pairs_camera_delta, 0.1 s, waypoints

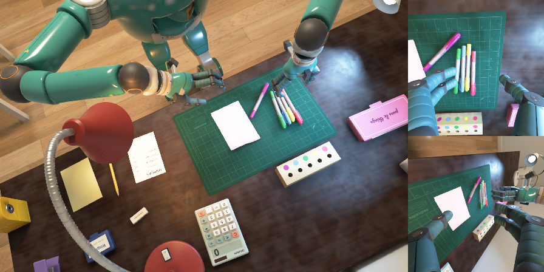R 22 -124 807, 79 5 61, 57 -43 -70, 75, tips 0 -52 146, 12 40 143, -12 40 143. L 273 -153 870, 12 34 93, 93 -36 1, 76, tips 0 52 145, 12 -42 143, -12 -42 143. Base. Camera 1619, -11 -35 -93

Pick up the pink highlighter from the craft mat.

R: position x=+0 y=+2 z=-1 rotation rx=+0.0 ry=+0.2 rz=+0.0 grip=-18 thumb thumb_x=+0 thumb_y=+9 thumb_z=-3 index index_x=+0 index_y=-12 index_z=-12 middle middle_x=+0 middle_y=-12 middle_z=-12 | L: position x=+0 y=+21 z=+12 rotation rx=-0.4 ry=+0.0 rz=-0.3 grip=-19 thumb thumb_x=+0 thumb_y=-9 thumb_z=-3 index index_x=+0 index_y=+12 index_z=-13 middle middle_x=+0 middle_y=+12 middle_z=-13 | base forward=-1 left=+0 turn_left=+0.0
